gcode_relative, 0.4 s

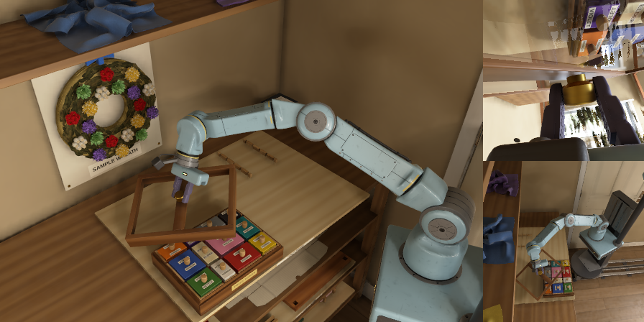R 761 142 182, 11 50 -86, -96 27 4, 29. Camera 243 956 1015, 29 -74 -60, -93 -37 0

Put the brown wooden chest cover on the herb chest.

G91 G1 X-42.9 Y18.1 Z0.3 A3.8 B1.4 C15.5 S0.5
